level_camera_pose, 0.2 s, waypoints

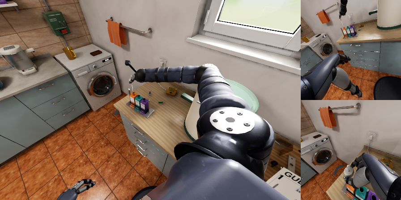R -131 505 660, -60 77 22, 38 3 92, 16, tips 15 26 124, 15 68 125, 6 45 62, -10 43 56, -22 42 51. L -262 630 18, 33 94 7, -7 10 -99, 96, tips 15 12 123, 21 -106 124, 4 -106 125, -13 -107 122, -28 -104 102. Base. Head -44 47. Camera 777, 0 73 68, 100 0 0
R467626415440577522538503592016t500500500i500500500m500500500r500500500l500500500 L434658255533594507493510401096t500500500i500500500m500500500r500500500l500500500 B500500500 E500500

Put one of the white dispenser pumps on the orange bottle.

R467629415442578524539501592001t501512497i502489497m500500501r500499500
